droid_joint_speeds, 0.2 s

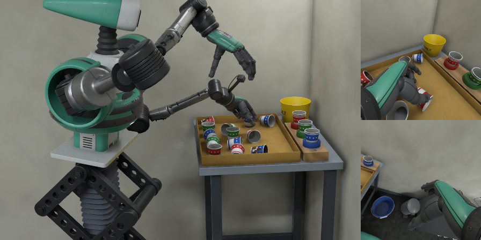R joints 121 28 -77 110 -98 100 -101, 431 -6 387, 0 0 -100, 100 0 0, 96, tips 15 -12 123, 21 106 124, 4 106 125, -13 107 122, -28 104 102. L joints -12 24 25 127 -2 -78 96, 421 491 81, 62 -2 -79, 2 -100 4, 40, tips 15 -9 125, 15 -85 125, 6 -43 74, -9 -40 66, -21 -39 60. Torso joints 251. Base. Camera 719 -1469 748, -28 91 -32, 96 28 -4

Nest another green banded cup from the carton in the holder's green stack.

[0.00, 0.00, 0.00, 0.01, 0.00, 0.00, 0.00, 0.00, 0.000, 0.000, 0.000, 0.000, 0.000, 0.000, 0.000, 0.000, 0.000, 0.000, 0.000, 0.000, 0.000, 0.000, 0.000, -0.16, -0.01, -0.18, 0.45, -0.25, -0.92, -0.09, 0.58, 0.000, 0.000, 0.000, 0.000, 0.000, 0.000, 0.000, 0.000, 0.000, 0.000, 0.000, 0.000, 0.000, 0.000, 0.000, 0.001, 0.000, 0.000, 0.00]
